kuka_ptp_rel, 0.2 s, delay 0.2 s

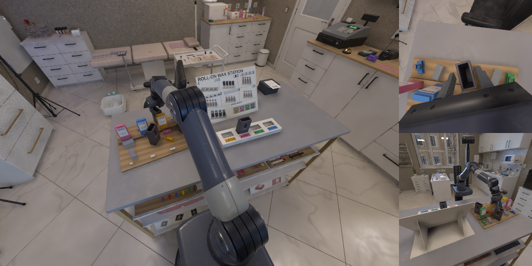R joints -9 62 39 11 53 -23, 776 151 1013, 41 22 -88, 47 -88 0, 50. Torso joints 551. Base. Head -18 48. Camera 17 129 1575, 64 -21 -74, -32 -95 0

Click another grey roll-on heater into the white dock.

PTP_REL {A1 -0.01, A2 0.30, A3 0.31, A4 0.09, A5 -0.60, A6 -0.14}
